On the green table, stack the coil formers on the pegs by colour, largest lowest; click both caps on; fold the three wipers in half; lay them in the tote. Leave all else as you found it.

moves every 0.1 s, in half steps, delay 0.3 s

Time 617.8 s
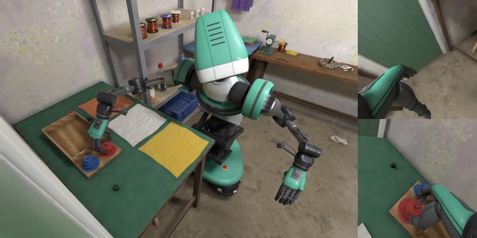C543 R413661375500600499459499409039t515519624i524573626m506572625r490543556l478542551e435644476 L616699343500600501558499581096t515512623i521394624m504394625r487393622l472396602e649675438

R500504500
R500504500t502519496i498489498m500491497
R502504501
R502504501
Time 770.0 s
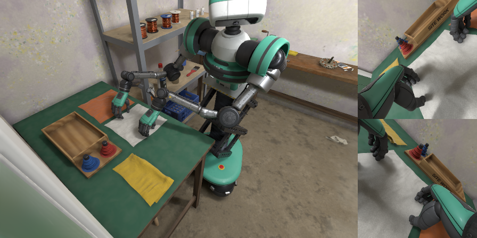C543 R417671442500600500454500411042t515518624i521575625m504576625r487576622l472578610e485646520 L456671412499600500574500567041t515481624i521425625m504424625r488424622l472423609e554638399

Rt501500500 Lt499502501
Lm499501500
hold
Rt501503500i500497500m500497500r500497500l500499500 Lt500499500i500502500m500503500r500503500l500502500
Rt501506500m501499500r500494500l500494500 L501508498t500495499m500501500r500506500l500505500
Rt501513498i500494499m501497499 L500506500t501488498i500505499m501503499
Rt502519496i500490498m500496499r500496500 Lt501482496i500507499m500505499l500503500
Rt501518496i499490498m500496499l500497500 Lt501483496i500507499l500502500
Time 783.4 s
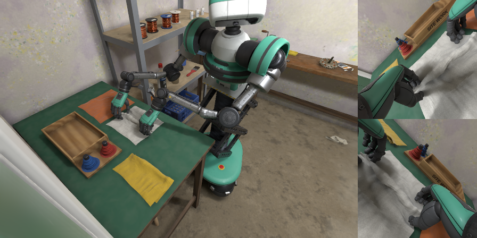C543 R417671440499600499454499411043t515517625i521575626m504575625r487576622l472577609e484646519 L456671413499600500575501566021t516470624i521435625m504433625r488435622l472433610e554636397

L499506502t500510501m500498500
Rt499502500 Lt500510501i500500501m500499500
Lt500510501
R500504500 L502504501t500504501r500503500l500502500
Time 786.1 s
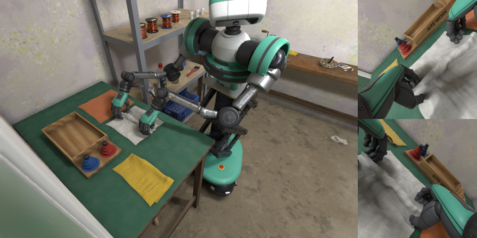C543 R417671441499600499454499411041t515519624i521575626m504575625r487576622l472577609e484646520 L456671413499600500575501566030t514475624i521431625m504430625r488435622l473433610e554636397

hold
R498506499
hold
R498504499t501503500m499500500
L500506497
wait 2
R498506499
Ri499500499 L498504499
R498504499
hold
L498506499
Ri501500501
hold
L498504499
R498506499
Lt501494499i500502500m500501500
Lt501488497i500505499m500503499
R498504499 L498506499t502482495i500508498m500504499
Lt502487497i500506499
Lt501495499i500503500r500501500l500501500
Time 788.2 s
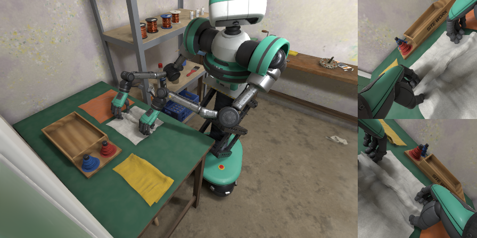C543 R417671441499600499454499411041t515519624i521575626m504575625r487576622l472577609e484646520 L456671413499600500575501566028t514474624i521432625m504431625r488435622l473433610e554636397

Rt500503500 Lt500503502i500499501r500502500l500502500
L500504500t499505502m500501501r500502500l500503500
Lt499506502i500498501r500502500
Lt499505502r500502500l500502500
L500506500t499505502
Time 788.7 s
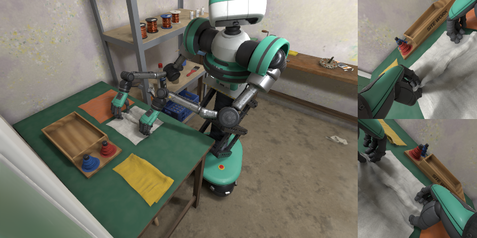C543 R417671441499600500454499411041t515519624i521575626m504575625r487576622l472577609e484646520 L456672413499600500575501566010t516460621i521438624m504434624r488436622l472434610e554637397

Rt499503500
Lr500501500l500501500
Lm500501501
L500506500
Lr500501500
Lm500501500l500501500
hold
Rt499503499
L500504500
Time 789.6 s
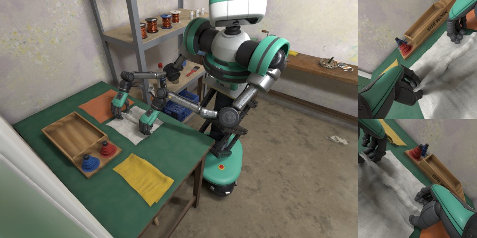C543 R417671441499600500454499411041t515519625i521575626m504575625r487576622l472577609e484646519 L455671413498600499575502566014t516464623i521436625m504435625r488440622l472439610e554636397

hold
L500506500
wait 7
L502504501
hold
Rt499503500 L502506501
hold
Ri499501499 Lt500504501
hold
hold
Ri501500501
hold
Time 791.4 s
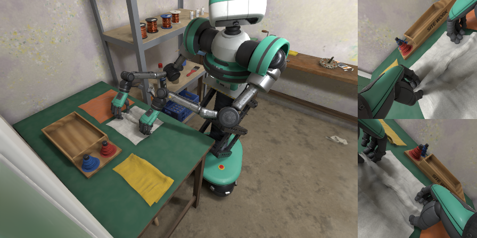C543 R417671441499600499454499411041t515519624i521575625m504575625r487576622l472577609e484646520 L455671413498600499575501566015t515465623i521436625m504435625r488440622l472439610e554636397

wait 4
Rt499504500i500499500
hold
L500504500
hold
L500506500
Ri500500499
hold
hold
Rt499503499
Ri500500501 Lr500499500l500499500
Lt499505501r500497500l500497500
L502504501t499506501r500495500l500495500
hold
Lt499506501
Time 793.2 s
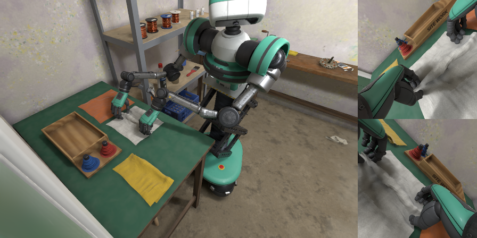C543 R417671441499600500454499411041t515519624i521575625m504575625r487576622l472577609e484646519 L455671413499600500575501566015t516465623i521436625m504435625r488440622l472439610e554636397

L500506500t500506501
Ri500501500 Lt500507501
Lt500507501
Lt499508502
hold
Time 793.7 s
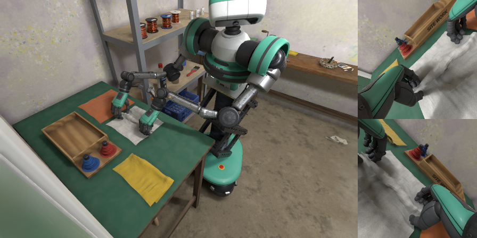C543 R417671441499600499454499411040t515519624i521574626m504575625r487576622l472577609e484646520 L455671413499600500575501566017t515467624i521436625m504435625r488435622l472434610e554636397

Lt499508502i500500501m500501501
Rt499502500 Lt499509502
L502506501
Lt499509501
L502506501
Lt500508501
Ri499501499 Lm500500499
hold
L502504501
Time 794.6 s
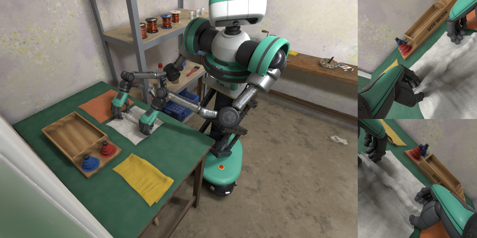C543 R417671441499600499454499411041t515519624i521574625m504575625r487576622l472577609e484646520 L455671413499600500575501566021t515472624i521436626m504436626r488435622l472434610e554636397

hold
Ri501500501 L502506501t500505501
Li500499499
hold
Ri500499500 Lt500504501
Rt500501501
R500506500
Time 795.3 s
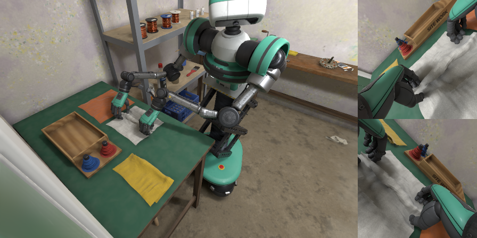C543 R417671441499600499454499411041t515519624i521575625m504575625r487576622l472577609e484646519 L455671413499600500575501566021t515472625i521436625m504436625r488435622l472434610e554636397

L500504500
R500506500 Li500501501
Rt500501500 L500506500
R498504499 Lt500504500
Rt500500499
Lt501503500
L502504501
hold
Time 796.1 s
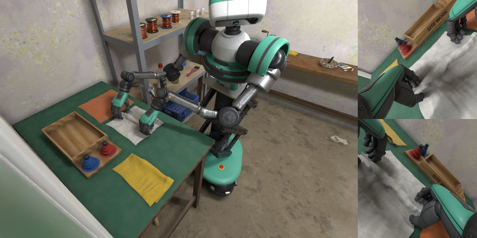C543 R417671441499600500454499411040t515519625i521575625m504575625r487576622l472577609e484646519 L456671413499600500575501566021t515472624i521436626m504436625r488435622l472434610e554636397

R500504500 Lt500502501i500500499
L500506500t500501501
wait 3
L500504500t500501500
R498506499
hold
hold
R500504500i500501500 L498506499
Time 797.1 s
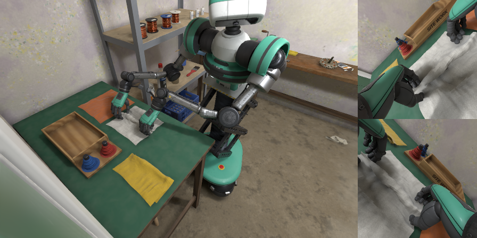C543 R417671441499600499454499411041t515519624i521575625m504575625r487576622l472577609e484646520 L456671413499600500575501566021t515472624i521436625m504436625r488435622l472434610e554636397

Lt500501501
Rt500501501
hold
R498506499 Lt501500500
L500506500
R500506500t500503500i500499500m500499500r500498500l500498500 L500504500t501497500i500499501r500501500l500502500
Rt500508499i500494500m500494500r500493500l500493500 Lt500498499r500504500l500504500
Rt500513499i500488500m500488500r500487500l500487500 L498506499t501491498i500503499m500501500r500505500l500504500
R498504499t500510500i500488500m500488500r500489500l500489500 Lt501484496i500507498m500504499l500503500
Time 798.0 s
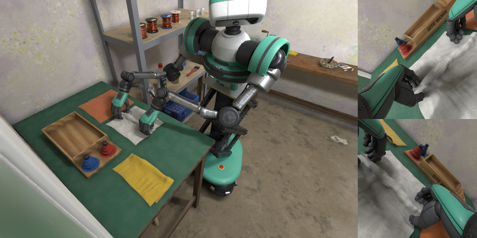C543 R417671441499600499454499411041t515519625i521575625m504575625r487576622l472577609e484646519 L456671413499600500575501566020t515471625i521436625m504436625r488435622l472434610e554636397

Rt501508499i500498500m501500500r500496499l500497500 Lt502481494i499509497
Rt502516496i500496498m500499499r500497499l500497500 Lm500504499r500501500
Rt502524494i500492498m500496499r500497500l500497500 Lt501494498r500502500l501502500
hold
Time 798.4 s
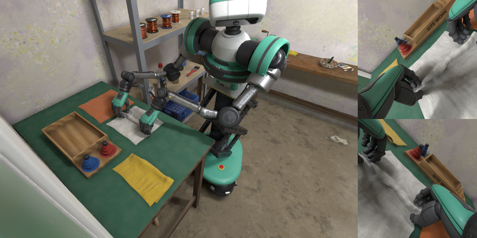C543 R417671441499600500454500411025t514523625i521564625m504563625r487563622l472565609e484646520 L456672413499600500575501566008t515461623i521439624m504438624r488440622l472438610e554637397

Rt501510497r500498500 L501504498t501497499
Rt500505498i499496499m500496499r500497500l500497500 Lt500498500i500502500
R500504500t500504499r500497500 Lt500500501
R500504500t500503499i500497499 Lt500501501i500501501m500500501r500501500
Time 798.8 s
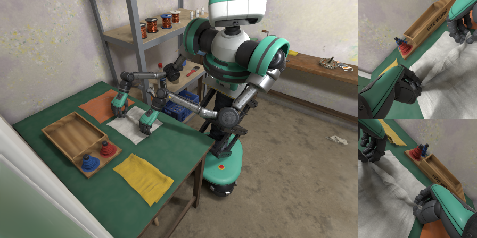C543 R417671440499600499454499411002t516543621i521558624m504562625r487560622l472562609e484646519 L455672413499600500575501566000t516456621i520441624m504440624r488442622l473440610e554637397

Rt500502500r500498500l501498500 Lt500503501l500501500
Rt500500501i500498500m500499500 Lt500504501i500500501r500502500l500502500
Rt500499501i500499500 Lt500502501
R500506500t500505499i500496499m500497500r500499500l500499500 Lt500496499i500502499m500502500
Rt501508497i500494498m501496499r500499500l500499500 Lt501490496i500505498m500503499r500501500l500501500
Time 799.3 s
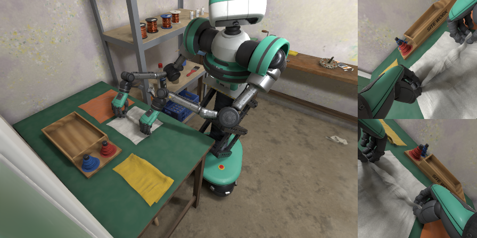C543 R417671440499600499454499411001t516543621i521558624m504560624r487557622l472559609e484646520 L455672413498600500575501566002t516458622i520442625m504441624r488443622l473441610e554637397

Rt501509497i500494498r500498500l500499500 Lt501489496i500506498m500504499
Ri500493498l500499500
R502504501
Ri499493498m500496499l500499500 L502506501t501491496i500507498r500501500l500501500
hold
Rt501509496r500499500l500499500 L502504501m500503499
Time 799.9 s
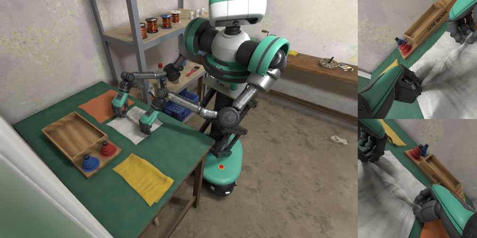C543 R417671440499600499454498411000t516543622i521557624m505559624r487554622l473557609e484646520 L455672413498600500575501566000t516456622i521442624m504442624r488445622l473443610e554637397

Ri500492498m500496499
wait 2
Rt501511496l500499500
hold
R502502501r500499500 L502500501
R502494501i499492497m500496498 L500494503
R502484501501500498500 L499482502500500497500
R503472500501500498500 L497470500501500496500t501491497
R503466497m500496499 L500464497501500498500
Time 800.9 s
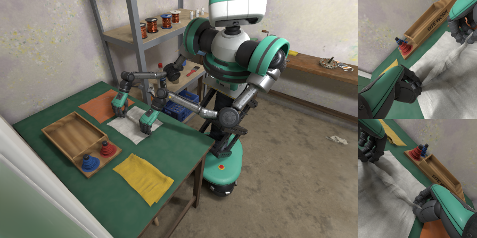C543 R417671440499600499454499411000t516542622i521557625m504557625r487553622l472555609e484646520 L456671413499600500575501566000t516456622i521442625m504443624r488446622l473444610e554637397

R501464496499500502500 L499466494499500502500m500501500
R501464493496500502500 L499466492496500505500t501491497i499508498m500502500r500501500l500501500
R501466493495500503500l500499500 L499466492496500505500
R501468493495500503500i500491497 L501468493496500505500r500501500
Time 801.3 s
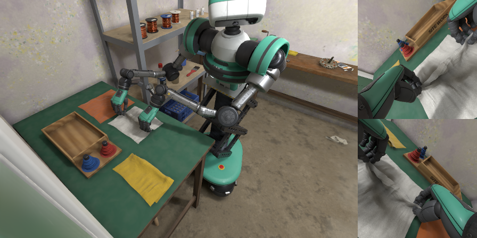C543 R418666440500600500454500411000t516542622i521557625m504556625r487552622l472555609e483645519 L455666412500600500575500566000t516455622i521442625m504445624r488446622l473444610e552635397

R499468492495500503500 L502468494496500505500t501490496i500509497m501503499r500502500l500501500
R499466492494500501500 L501468493496500505500
R501466493494500501500t501512496 L501466493495500503500l500501500
R501468493495500503500 L502468491495500503500t501489496i499509497
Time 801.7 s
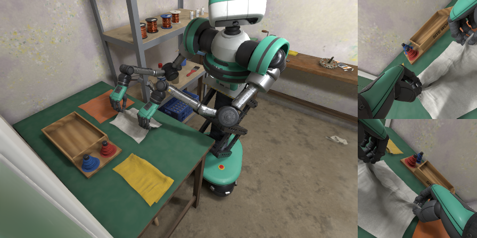C543 R418659439498600496454495411000t516542622i521557625m504556625r487552622l472554609e482644519 L455659411497600497575504566000t516455622i521442625m504445624r488447622l472445610e552634395

R501468493495500503500r500499500 L501466493496500505500
R501466493495500503500m500496498 L501468493496500505500
R501466493496500502500t501512495 L501466493496500505500m500504498l500501500e496488486
R501468493496500502500 L501468493496500505500
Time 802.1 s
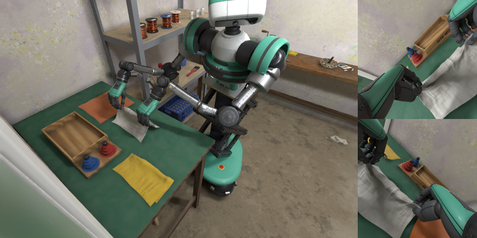C543 R417652437496600492454491412000t516543623i521557625m504556625r487552622l472554609e480644518 L455653409494600494575509566000t516455622i521443625m505445625r488448622l472446610e551633394

R501468493495500503500 L499468492496500505500
R499466494495500503500 L501468493497500503500
R499466494495500503500 L501466493497500503500
R499472494496500502500 L502472494497500503500
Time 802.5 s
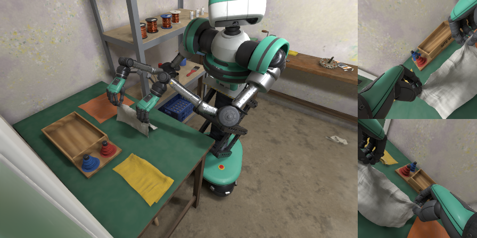C543 R417646435494599489454488412000t516543623i521557625m504556625r487552622l472554609e479643517 L455646407491599491574513566000t516455623i521442625m504445625r488448622l472447610e551631392

R501478496496500502500 L501478496497500503500
R501486496 L500486497
hold
hold
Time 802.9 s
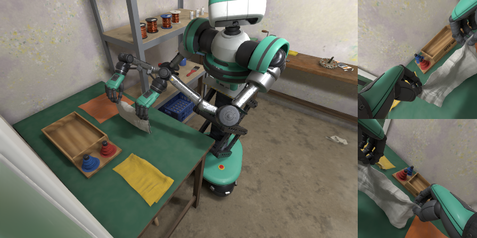C543 R417639434492599486454484412000t516543623i521557625m504556625r487551622l472554609e477642515 L455640406488599490574516565000t516455623i521442626m504445625r488448622l472447610e550629390

hold
hold
hold
hold
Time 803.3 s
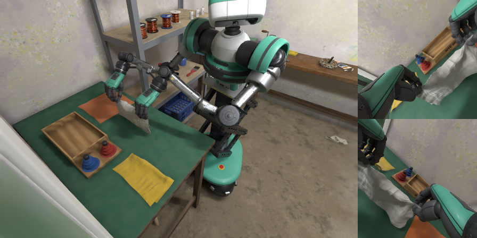C543 R417638434492599485455483413000t516543623i521557625m504556625r487551622l472554609e477642515 L455639406488599489574516565000t516455623i521442626m504445625r488448622l472447610e550628390

hold
hold
hold
hold
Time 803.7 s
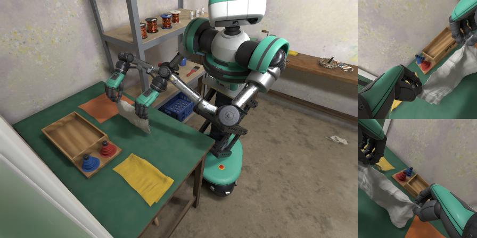C543 R417638434492599485455483413000t516543623i521557625m504556625r487551622l472554609e477642515 L455639406488599489574516565000t516455623i521442626m504445625r488448622l472447610e550628390

hold
R506498489497500500500 L507498488497500503500
R513494477496500502500 L515496476496500505500
R522492461495500503500 L523492459496500505500
R528490450493500505500 L530490452493500505500
R532488446492500504500 L532490446492500506500
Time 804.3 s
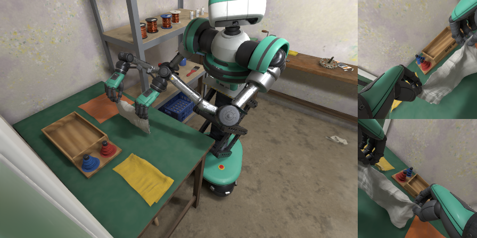C543 R418638433492598484455482413000t516543623i521557625m504556625r487551622l472554609e477642515 L455639405487599489574517565000t516455623i521442626m504445625r488448622l472447610e550629390

R532488446492500504500e512510466 L532488446494500508500e545502462
R531488447492500504500 L532488446494500508500e546498463
R532490446491500505500 L532488446494500508500
R532490446491500505500 L533490447494500508500
